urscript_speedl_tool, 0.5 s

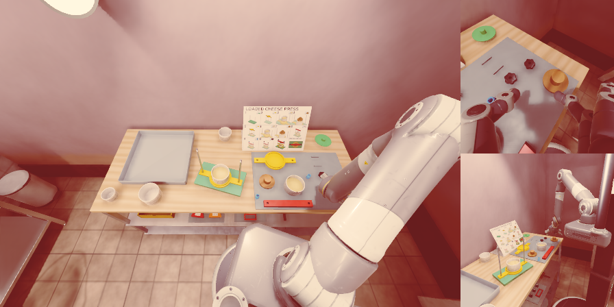R 555 846 375, 55 75 37, 56 0 -83, 66, tips 0 -46 176, 30 120 162, 0 43 178, -30 125 157. Base. Head 19 55. Camera 980, 0 82 57, 100 0 0

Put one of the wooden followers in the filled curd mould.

speedl(in_tool([0.022, 0.126, 0.127, -0.05, 0.06, 0.05]), a=5)
rq_move(145)
set_thumb([0.000, 0.000, 0.000])
set_index([0.000, -0.001, 0.000])
set_middle([0.000, 0.000, 0.000])
set_ring([0.000, 0.000, 0.000])
set_base([0.000, 0.000, 0.000])
set_head([0.00, 0.00])
